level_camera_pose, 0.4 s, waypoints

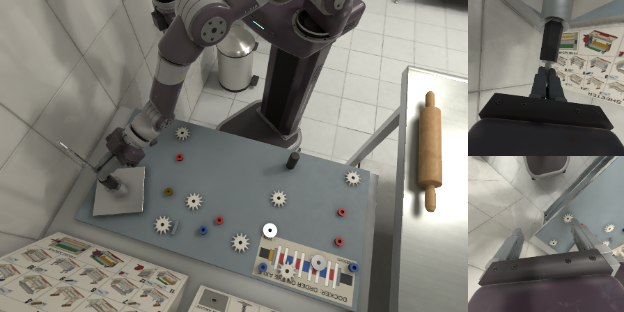R -156 566 616, 0 100 0, 61 0 -80, 94. L -350 673 269, -73 43 -53, 59 0 -81, 9. Base. Camera 849, 1 91 42, 100 -1 0
R461642404500600500561500420094 L413668317427543447559500419009 B500500500

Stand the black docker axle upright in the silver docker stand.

L412676317427544447558500419036
